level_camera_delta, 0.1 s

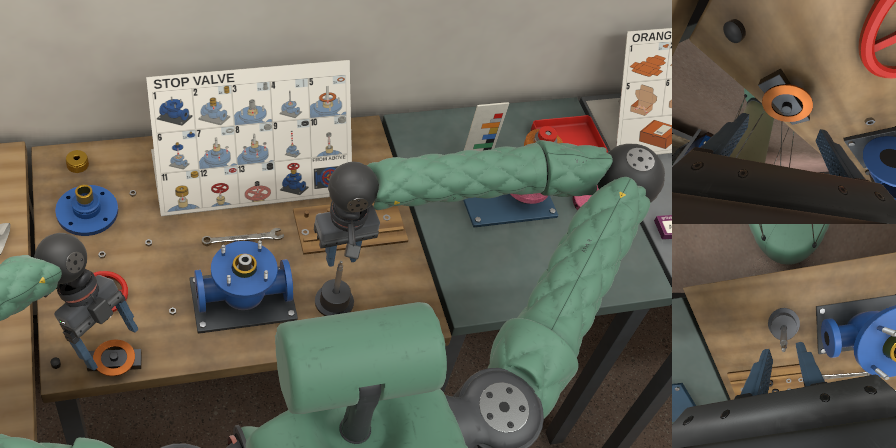R 154 1500 1083, 0 100 0, -96 0 -29, 34. L -265 1590 921, 38 88 -28, 60 0 80, 94. Base. Camera 2437, 8 79 61, 100 -10 0

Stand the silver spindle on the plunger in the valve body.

R500519500500500500500 L500500500 B500500500
